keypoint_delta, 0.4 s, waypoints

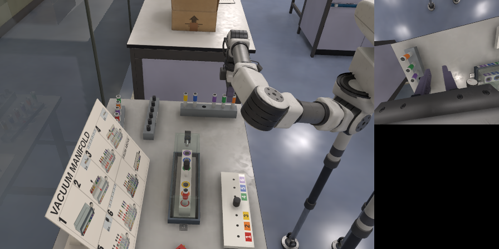R 180 663 972, 0 100 0, -3 0 -100, 28. Base. Camera 827, 2 64 77, 100 -3 0

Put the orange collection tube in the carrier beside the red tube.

R535520586499500501499500501 B500500500
